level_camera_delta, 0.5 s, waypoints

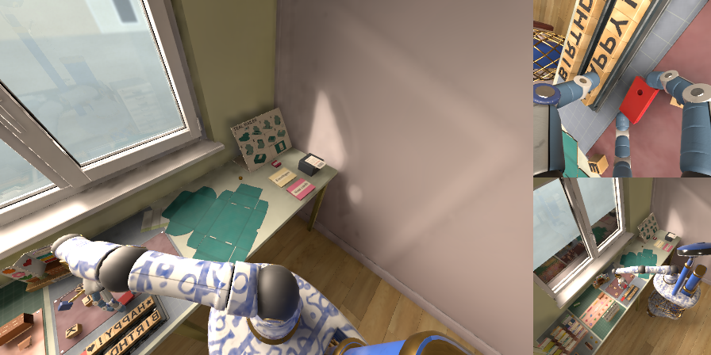R -499 736 144, 43 81 -41, -58 59 56, 61, tips 0 -38 147, 34 20 147, -34 20 147. Base. Head -46 44. Camera 1537, 0 69 72, 100 0 0

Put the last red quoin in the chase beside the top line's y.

R505499538500500500484t500500500i494498499m506498499
